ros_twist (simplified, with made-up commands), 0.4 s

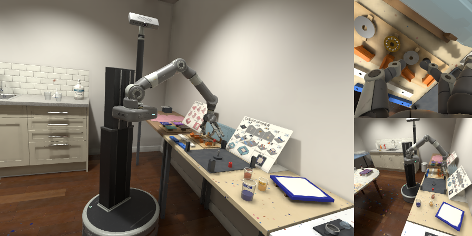R 439 498 74, 0 -1 -100, 100 -8 0, 35, tips 0 -30 175, 30 125 157, 0 28 178, -30 125 157. Base. Camera 1062 -1026 516, -51 83 -20, 84 54 10

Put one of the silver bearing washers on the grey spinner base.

twist: {linear: {x: -0.003, y: -0.006, z: -0.068}, angular: {x: 0.00, y: 0.02, z: 0.00}}
gripper: {position: 0.035}
thumb: {thumb_x: 0.000, thumb_y: 0.000, thumb_z: 0.000}
index: {index_x: 0.000, index_y: 0.000, index_z: 0.000}
middle: {middle_x: 0.000, middle_y: 0.000, middle_z: 0.000}
ring: {ring_x: 0.000, ring_y: 0.000, ring_z: 0.000}
cmd_vel: {linear: {x: 0.000, y: 0.000}, angular: {z: 0.000}}
